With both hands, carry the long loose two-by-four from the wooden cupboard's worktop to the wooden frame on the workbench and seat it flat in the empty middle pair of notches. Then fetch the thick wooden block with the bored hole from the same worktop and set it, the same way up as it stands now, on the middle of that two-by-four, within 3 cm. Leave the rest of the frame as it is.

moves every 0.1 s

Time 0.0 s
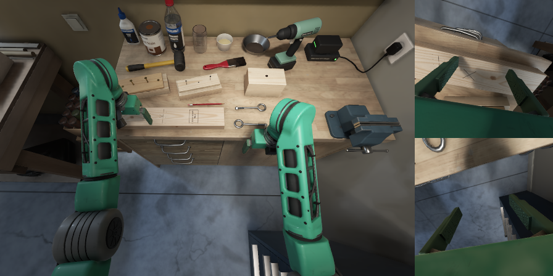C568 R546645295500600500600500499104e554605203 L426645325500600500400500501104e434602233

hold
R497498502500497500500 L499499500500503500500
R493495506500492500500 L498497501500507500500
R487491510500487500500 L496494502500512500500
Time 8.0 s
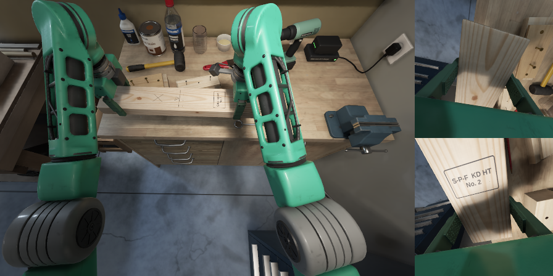C569 R522617327501600500503500600089e543578238 L428617330500600500503500600088e434579239

B500505500
B500509500
B500513500
B500517500
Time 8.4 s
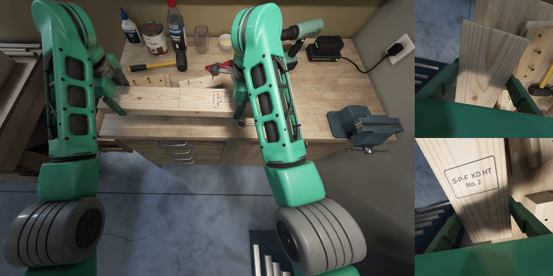C569 R522616327501600500503500600089e543578238 L428617330500600500503500600088e434579239

B500521500
B500524500
B500527500
B500531499
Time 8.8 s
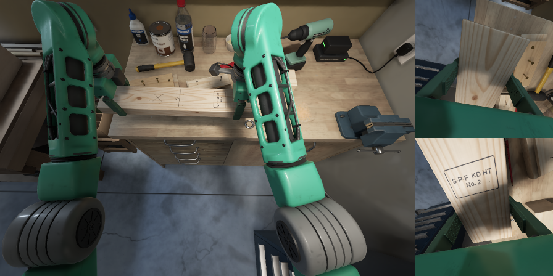C569 R522616327501600500503500600089e543578238 L428617330500600500503500600088e434579239

B500535499
B499538500
B499541500
B500544500
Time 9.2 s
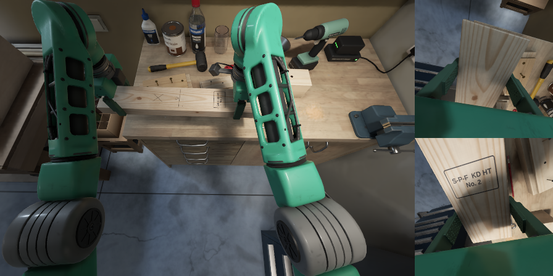C569 R522616327501600500503500600089e543578238 L428617330500600500503500600088e434579239

B500547499
L500498501500501501500 B500550499
B500552500
B500555500
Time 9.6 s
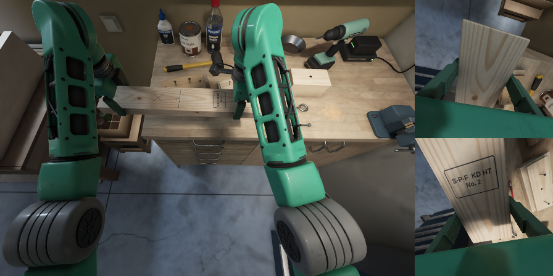C569 R522617327501600500503500600089e543578238 L428617330500600500503500600088e434579239

B499559500
B499561499
B500563499
B500564499
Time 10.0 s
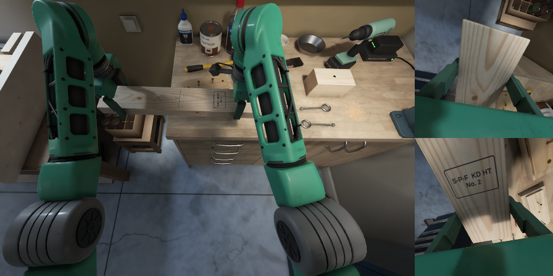C569 R522617326501600500503500600089e543578238 L428617330500600500503500600088e434579239

B500567500
B499568500
B499570499
B500571499
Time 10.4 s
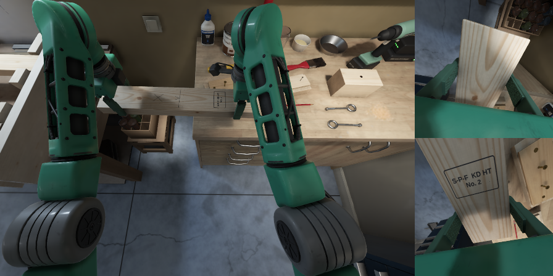C569 R522616327501600500503500600089e543578238 L428617330500600500503500600088e434579239

B500572500
B499573500
B499575499
B500575499
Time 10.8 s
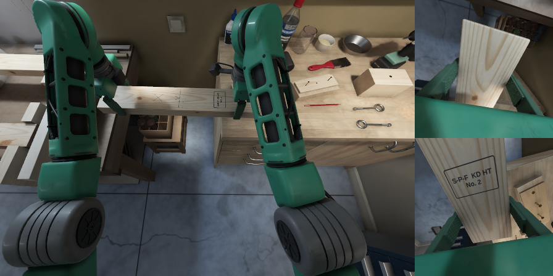C569 R522617326501600500503500600089e543578238 L428616330500600500503500600088e435579239

B500576499
B500576500
B499576500
B499576499
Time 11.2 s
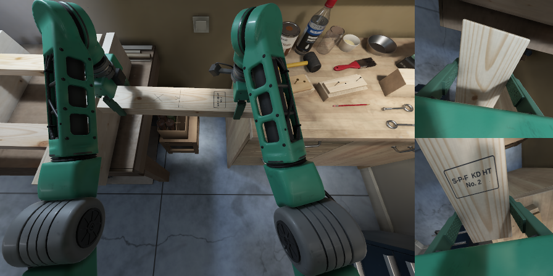C568 R522616327501600500503500600089e543578238 L428617330500600500503500600088e434579239

B500576499
B500575499
B500574500
B499573500
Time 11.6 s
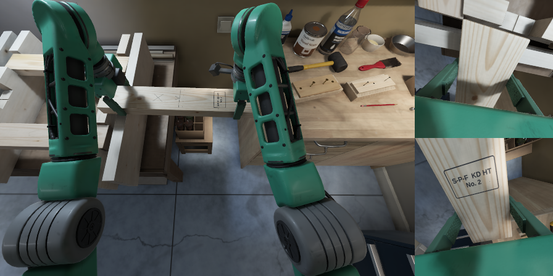C568 R522616327501600500503500600089e539578238 L428616330500600500503500600088e430579239

B499572499
B499572499
B499570499
B499568500
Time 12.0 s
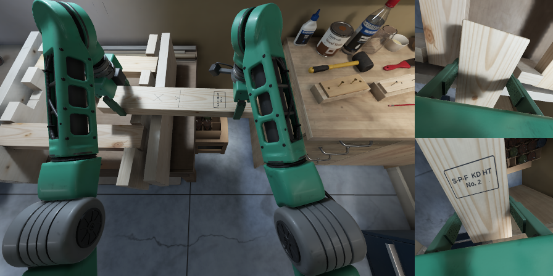C568 R522616327501600500503500600089e543578238 L428616330500600500503500600088e435579239

B499567500
B499564499
B499562499
B499560500
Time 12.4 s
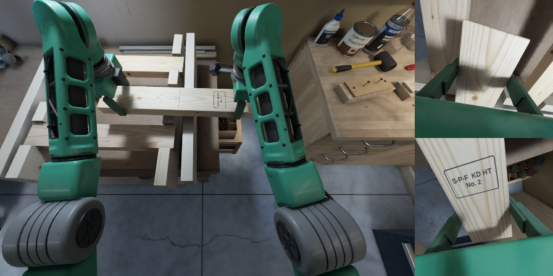C569 R522616327501600500503500600089e543578238 L428616330500600500503500600088e434579239

B499558500
B500556499
B500553499
B499550500
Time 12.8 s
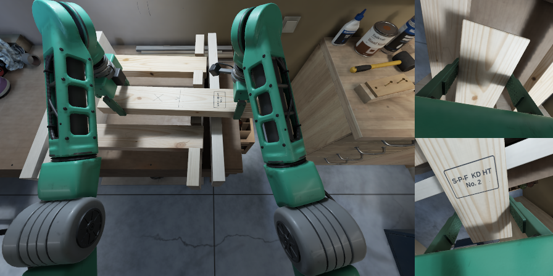C569 R522616327501600500503500600089e540578238 L428617330500600500503500600088e432579239

B499547500
L500499500 B499544500
B499541499
B499537499
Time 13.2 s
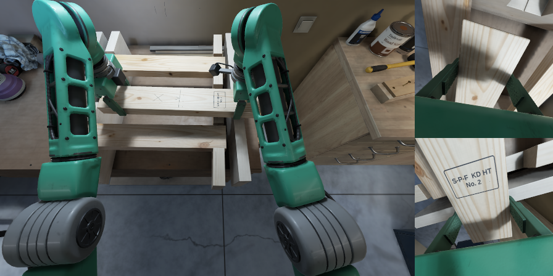C569 R522616327501600500503500600089e543578238 L428616330500600500503500600088e434579239

B500534500
B500531500
B499527500
B499524500
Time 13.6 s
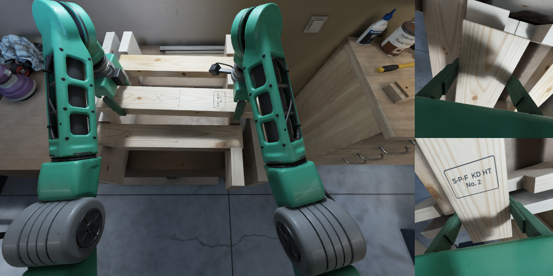C568 R522616327501600500503500600089e543578238 L428616330500600500503500600088e435579239

B500520500
B500516500
B500513500
B500509500
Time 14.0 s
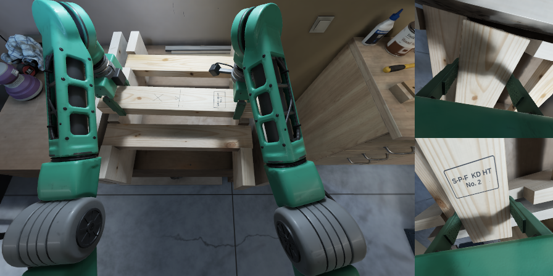C569 R522616327501600500503500600089e543578238 L428617330500600500503500600088e434579239

B500505500
hold
hold
R500500510501500500500 L500500509501500500500
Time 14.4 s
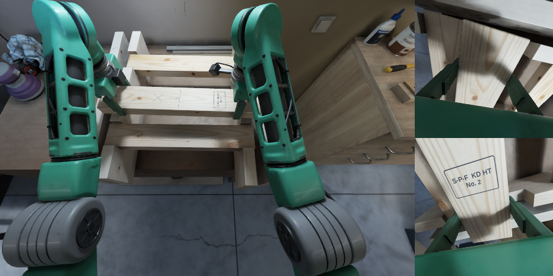C569 R522616327501600500503500600089e543578238 L428617330500600500503500600088e434579239

R499501522502499500500 L499501520502500500500
R498504537504499500500 L497503533504499500500
R497505544505499500500 L497505540505499500500
R497507539504499500500 L497507536504499500500
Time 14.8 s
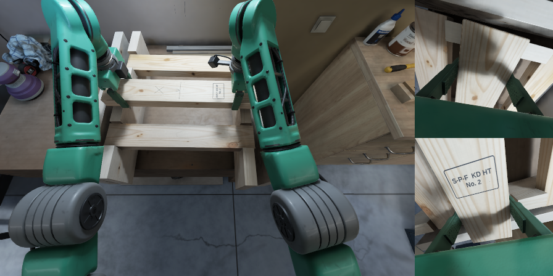C569 R521619339501600504502496600089e542577247 L427619341500600504502496600088e434579247

R498505529504499500500 L498505527504499500500
R499505516 L499504514
R500504506 L500504506
L500501502
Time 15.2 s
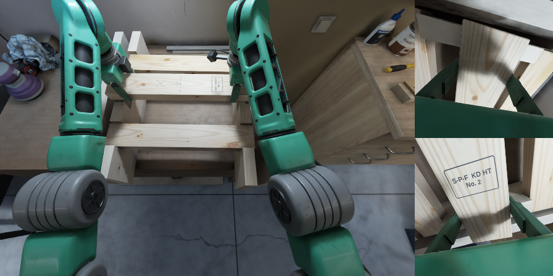C569 R521621347501600507501493600089e541576252 L427621348500600507501493600088e433578252

R500500501
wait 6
L499498501
hold
hold
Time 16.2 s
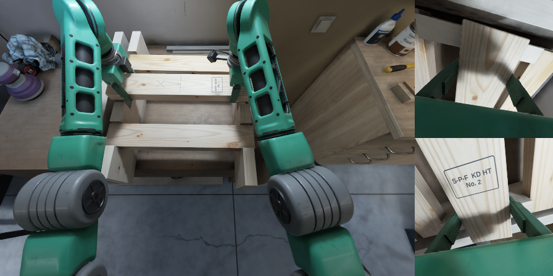C569 R521622347501600507501493600089e541576252 L427622348500600507501493600088e433579252

R500499500 L500499501
R501501500 L500501500
R501503500 L500503500
R501504500 L500504500
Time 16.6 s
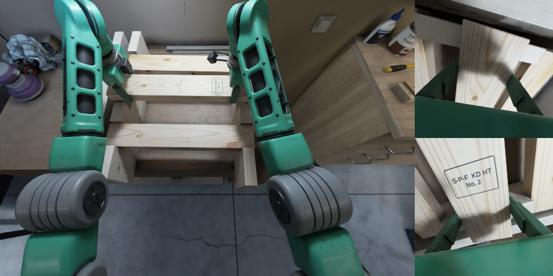C569 R521623347501600507501493600089e541576252 L427623348500600507501493600088e433579251

R500504500 L500503500
R500503498 L500502498
R500503497 L500502498
R500503498499500500500 L500503499499500500500
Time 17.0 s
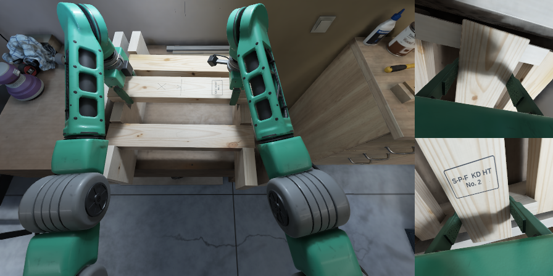C569 R521625346501600507501493600089e541578251 L427624347500600507501493600088e434581251

R500503500497500500500 L500504500497500500500
R500504501496500500500 L499504500496500500500
R500504501496500500500 L500504501496500500500
R501504501496500500500 L500504501496500500500
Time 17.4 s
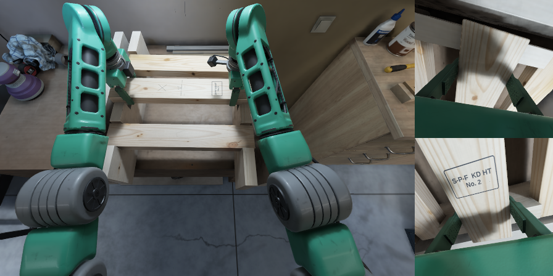C569 R521627346501600502501498600089e541576253 L427627347500600502501498600088e433579253

R501503501 L500503501
hold
hold
L499498501
R500498501
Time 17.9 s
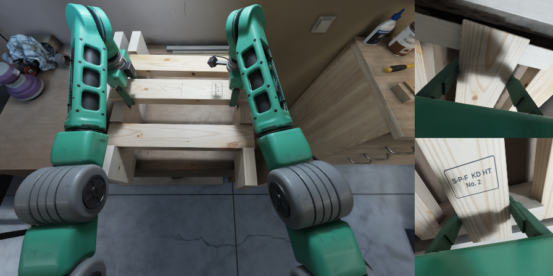C569 R521628346501600500501500600089e541575254 L427628348500600500501500600088e434578254

R500500501 L499499501
R500506501 L499506501
R500513501 L499513501
R500517501499499500500 L500517500
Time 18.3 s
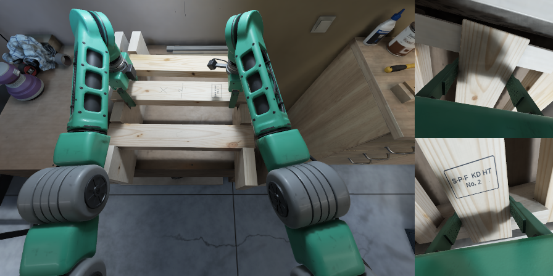C569 R521632346501600500501500600089e541576254 L427631348500600500501500600088e433579254

R500516501 L500516500
R501512501 L500512501500500500500
R500508500500500500500 L500508501
R500505501 L500504501
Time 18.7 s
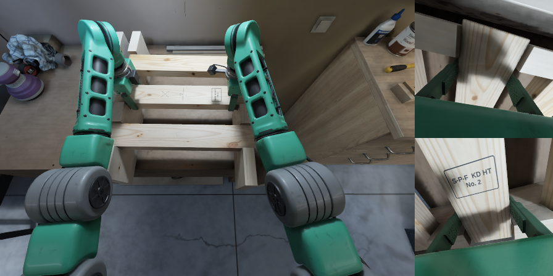C568 R521637346501600500501500600089e541579254 L427637348500600500501500600088e433582254

R500503501 L499503501
R500501501
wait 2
R500501500500500500515 L500501500500500500515
hold
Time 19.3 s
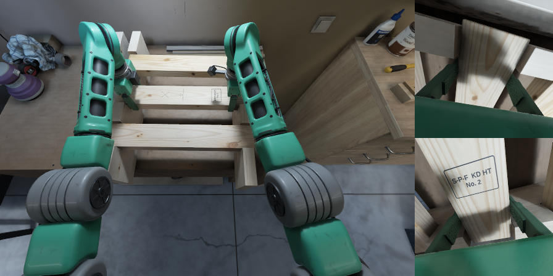C568 R521637346501600500501500600089e541579254 L427637348500600500501500600088e433582254

hold
hold
hold
hold
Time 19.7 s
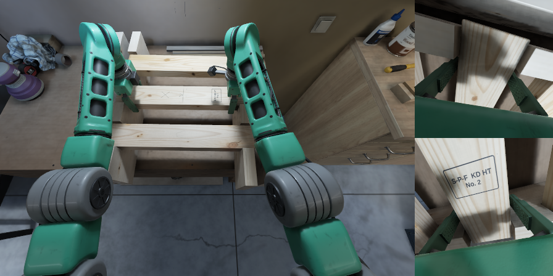C568 R521638346501600500501500600104e541579254 L427638348500600500501500600104e433583254

R500500500
hold
R500495500 L500499500
R500486500 L500498500
R501472500 L500495500
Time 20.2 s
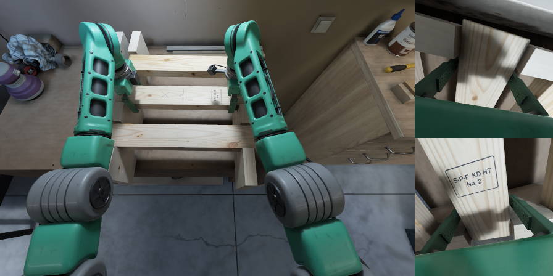C568 R521635346501600500501500600104e541579254 L427637348500600500501500600104e433582254

R502459500500501500500 L500493500
R514459498500504500500 L500492500
R533472494499506500500 L500492500
R550488490499507500500 L500492500
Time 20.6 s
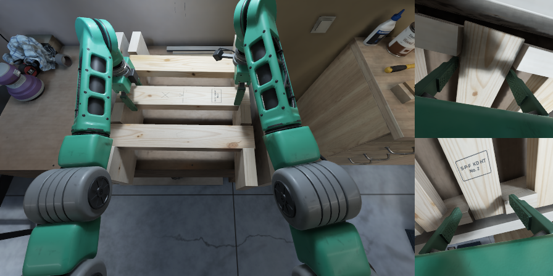C568 R527621345501600500506500600104e544574253 L427634348500600500501500600104e433581254

R556494489500507500500 L500492500
R556497489500507500500 L500491500
R556498489499507500500 L500491499
R557499490499507500500e514503496 L500491500e500491501
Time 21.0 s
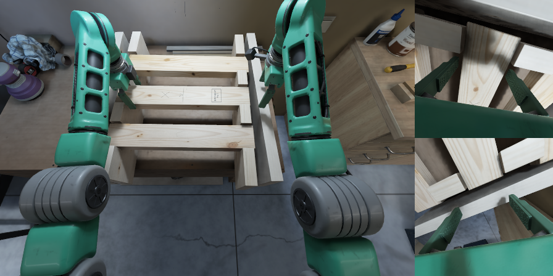C568 R547619342500600500515500599104e554577249 L427631348500600500501500600104e433580254

R557500490500507500500e523504492 L500491500e500494500
R557502489500508500500 L500492500
R557506489500508500500 L501493500
R556507490500507499500 L500491501
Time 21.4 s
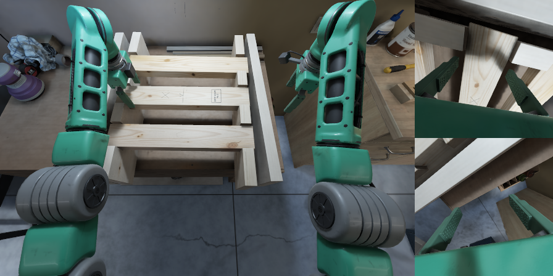C568 R573621337500600500526500596104e563580246 L427628348500600500501500600104e433578254

R556508490500507499500 L500490501
R556509489500507500500 L500491499
R557509489500507500500 L500491499
R557508490500507500500 L500491500
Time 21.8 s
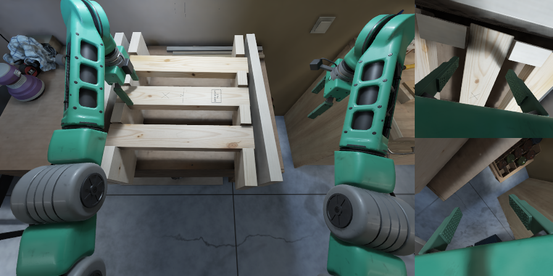C568 R594624333500600500535500594104e572582244 L427625348500600500501500600104e433576254

R556508490500507500500e523497498 L500492500e500498501
R555508490500507500500e523497499 L500492500e500500503
R552508490500507499500e522498499 L500492500
R545507491500506499500e520499500 L500492500
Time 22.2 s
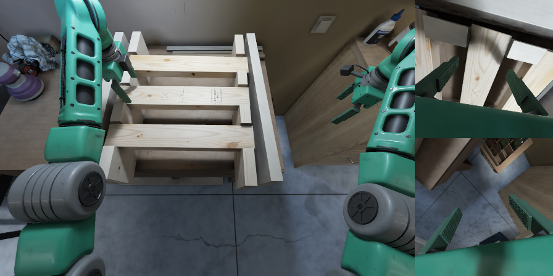C568 R619627328500600500545500589104e582580243 L427620348500600500501500600104e433575255

R534504494500505500500e515498500 L500493501
R521503496500503500500e510500501 L500497500
R509501499
R502500500
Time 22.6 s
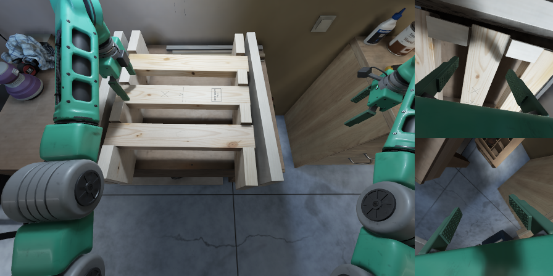C568 R629627326500600500549500587104e586579244 L427617348500600500501500600104e433573255

hold
hold
hold
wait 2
L500501500
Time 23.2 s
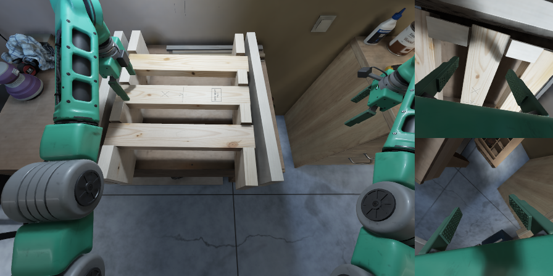C568 R629627327500600500549500587104e586579244 L427617348500600500501500600104e433573255

hold
hold
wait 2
B499498500
B499495501
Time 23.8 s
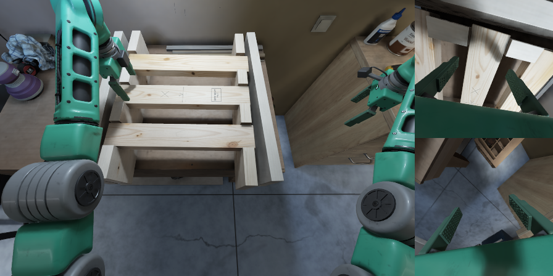C568 R629627327500600500549500587104e586579244 L427618348500600500501500600104e433573255

B498492502
B497488503
B496484504
B495480505
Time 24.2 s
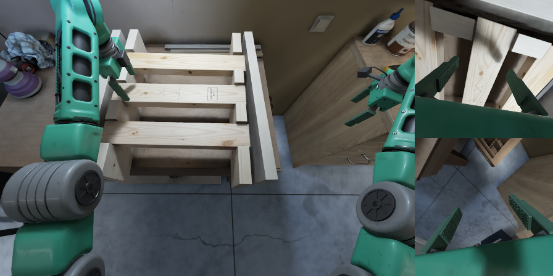C568 R629627327500600500549500587104e585579244 L427618348500600500501500600104e432573256

B494477505
B494473506
B493470507
B492467508
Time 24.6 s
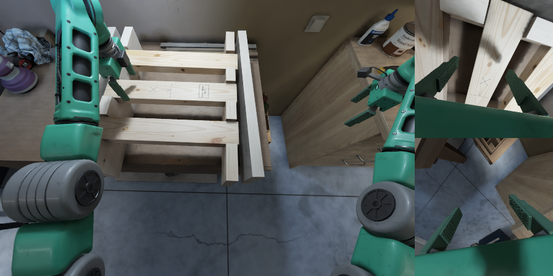C568 R629627327500600500549500587104e585579244 L427618348500600500501500600104e432574256

B491463509
B491460509
B490457510
B490455511
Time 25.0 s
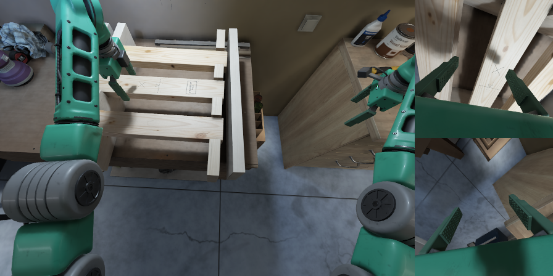C568 R629627327500600500549500587104e586579244 L427618348500600500501500600104e433574255

B489452511
B488449511
B487446512
B487443514
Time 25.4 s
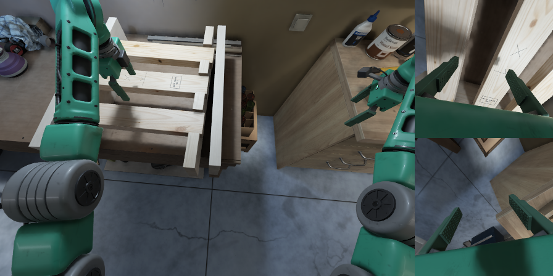C568 R629627327500600500549500587104e583579244 L427618348500600500501500600104e431573256

B487441514
B486439514
B486437515
B485435515
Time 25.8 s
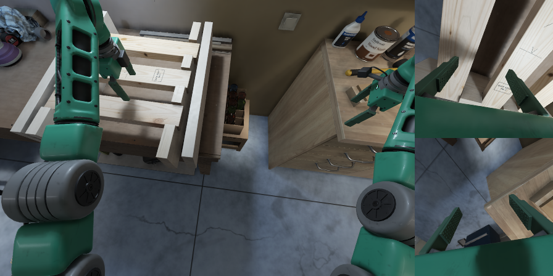C568 R629627327500600500549500587104e583579244 L427618348500600500501500600104e430573256

B485434515
B484432516
B484431517
B484429517
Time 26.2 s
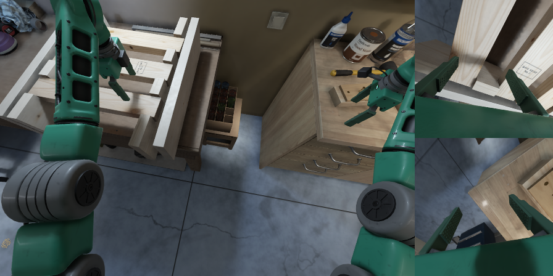C568 R629627327500600500549500587104e583579244 L427618348500600500501500600104e430573257

B484428516
B484428516
B484428517
B483426518
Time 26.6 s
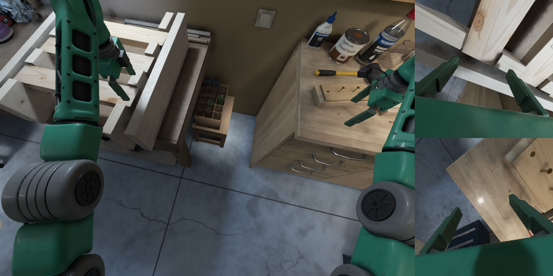C568 R629627327500600500549500587104e583579244 L427618348500600500501500600104e430573257

B483426517
B483425517
B483425517
B484427517
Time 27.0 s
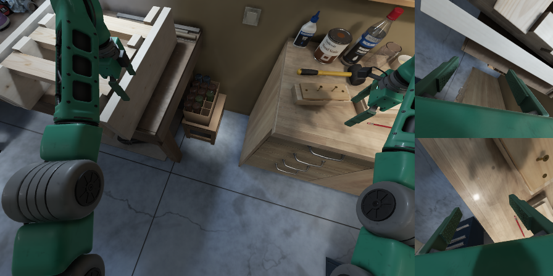C568 R629627327500600500549500587104e582579244 L427618348500600500501500600104e430574257

B484427517
B484427517
B483427517
B484429517
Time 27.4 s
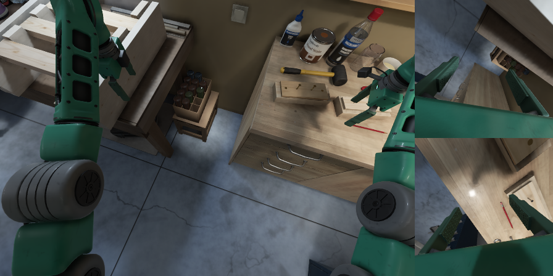C568 R629627327500600500549500587104e583579244 L427618348500600500501500600104e430574257

B484430517
B484431516
B484432515
B485435515
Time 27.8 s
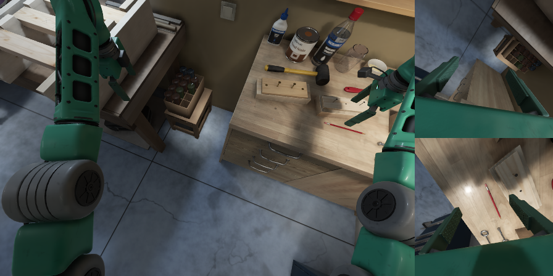C568 R629627327500600500549500587104e583579244 L427618348500600500501500600104e430574256

B486436515
B486439515
B487441514
B487443513
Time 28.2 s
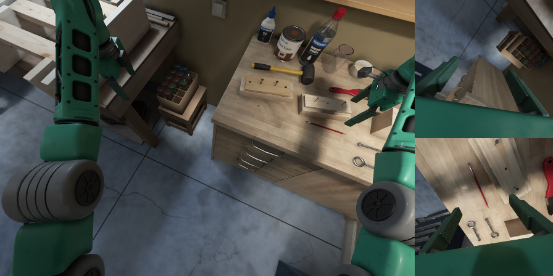C568 R629627327500600500549500587104e583579244 L427618348500600500501500600104e431573256

B487444513
B488447512
B488450512
B489453511
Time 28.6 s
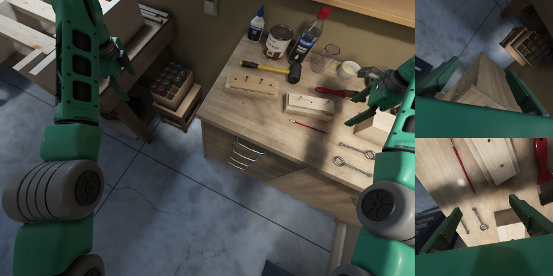C568 R629627327500600500549500587104e584579244 L427618348500600500501500600104e431574256

B490456510
B491458509
B491462509
B491465509
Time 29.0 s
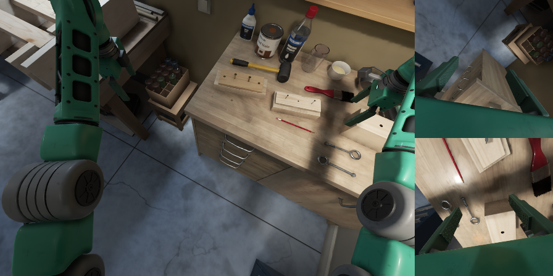C568 R629627327500600500549500587104e584579244 L427618348500600500501500600104e432573256

B492469508
B491473506
B489477505
B489481505
